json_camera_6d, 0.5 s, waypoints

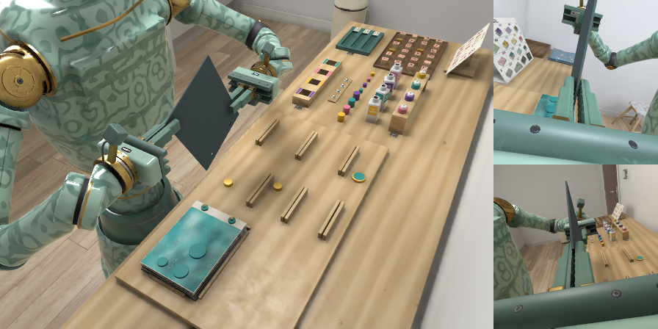R -135 -69 729, 52 -59 61, 85 34 -39, 2. L -35 -128 895, -52 60 -60, -85 -35 39, 7. Base. Camera 813, -3 -73 -69
{"right": {"position": [-0.135, -0.069, 0.729], "rotation": [-0.021, -0.727, -0.686, 0.854, 0.344, -0.391], "gripper": 0.002}, "left": {"position": [-0.035, -0.128, 0.895], "rotation": [-0.026, -0.718, -0.696, -0.853, -0.346, 0.389], "gripper": 0.007}, "base": [0.000, 0.000, 0.000]}

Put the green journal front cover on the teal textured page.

{"right": {"position": [-0.141, -0.060, 0.734], "rotation": [0.002, -0.689, -0.725, 0.835, 0.400, -0.378], "gripper": 0.000}, "left": {"position": [-0.030, -0.132, 0.901], "rotation": [-0.043, -0.699, -0.714, -0.853, -0.346, 0.390], "gripper": 0.040}, "base": [0.000, 0.000, 0.000]}
